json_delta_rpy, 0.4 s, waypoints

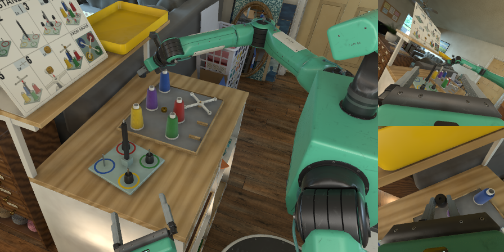R 780 -333 208, 69 -19 -70, -27 -96 0, 29. L 464 304 250, 62 -76 20, -77 -53 36, 110. Base. Camera 243 677 865, 23 -73 -64, -93 -35 7

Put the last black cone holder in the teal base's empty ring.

{"right": {"position": {"x": -0.4, "y": 139.7, "z": 33.8}, "rotation": {"roll": 0.0, "pitch": 0.1, "yaw": -11.3}, "grip": 0.00}, "left": {"position": {"x": -0.1, "y": 0.8, "z": -0.6}}, "base": {"forward": 0.1, "left": 0.1, "turn_left": 0.0}}
